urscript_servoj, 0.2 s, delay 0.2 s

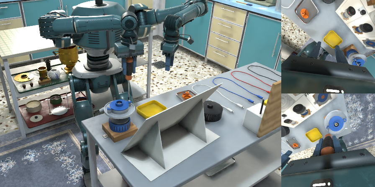R joints 110 13 -93 83 -70 94 -110, 459 -7 300, 0 0 -100, -1 -100 0, 29. L joints 121 55 -110 117 -71 87 -77, 391 224 253, 0 0 -100, 70 -71 0, 46. Torso joints 398. Base. Camera 1437 -393 822, -78 35 -51, 40 92 2
servoj([1.9255, 0.2295, -1.6207, 1.4401, -1.2301, 1.6477, -1.9185]) # right
rq_move(188) # right
servoj([2.1172, 0.9559, -1.9226, 2.0432, -1.2469, 1.5254, -1.3366]) # left
rq_move(148) # left
set_torso([0.398])
set_base([0.000, 0.000, 0.0000])

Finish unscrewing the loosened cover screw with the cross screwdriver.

servoj([1.9678, 0.2246, -1.6597, 1.4343, -1.1902, 1.6261, -1.3477]) # right
rq_move(255) # right
set_base([0.000, 0.000, 0.0001])
